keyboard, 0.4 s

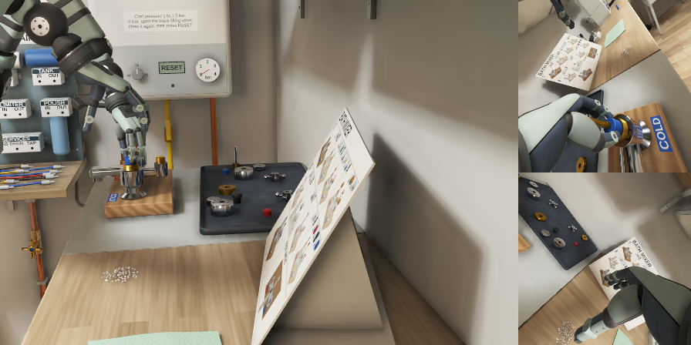R -256 185 1020, 0 100 0, 99 0 15, 81, tips 13 -10 103, 18 89 104, 3 90 105, -11 90 102. L -299 307 1296, 1 100 0, -66 0 75, 19, tips 13 -23 104, 20 -55 105, 5 -55 105, -8 -36 47. Base. Camera 433, -1 26 97, 100 2 0

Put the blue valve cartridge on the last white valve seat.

L> d1 f3 x15 thumb 0 2 1 index 0 -1 1 middle 0 -2 0
